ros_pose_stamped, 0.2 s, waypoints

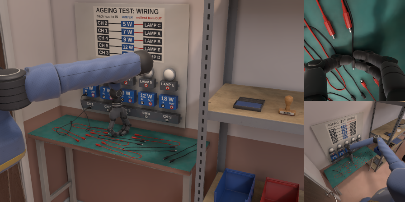R 822 -224 2, -3 -8 -100, 91 -42 1, 5, tips 0 -17 158, 15 6 159, -15 13 160. Base. Camera -706 -1167 817, 86 41 -32, 43 -90 0
pose: {position: {x: 0.8217, y: -0.2244, z: 0.0020}, orientation: {x: 0.842, y: 0.539, z: -0.033, w: 0.027}}
gripper: {position: 0.0046}
thumb: {thumb_x: 0.0000, thumb_y: -0.0174, thumb_z: 0.1580}
index: {index_x: 0.0152, index_y: 0.0062, index_z: 0.1588}
middle: {middle_x: -0.0152, middle_y: 0.0131, middle_z: 0.1603}
base: {forward: 0.0000, left: 0.0000, turn_left: 0.000}

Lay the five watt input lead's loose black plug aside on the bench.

pose: {position: {x: 0.8196, y: -0.2245, z: -0.0013}, orientation: {x: 0.841, y: 0.540, z: -0.036, w: 0.027}}
gripper: {position: 0.0000}
thumb: {thumb_x: 0.0000, thumb_y: -0.0052, thumb_z: 0.1520}
index: {index_x: 0.0152, index_y: -0.0008, index_z: 0.1548}
middle: {middle_x: -0.0152, middle_y: 0.0031, middle_z: 0.1552}
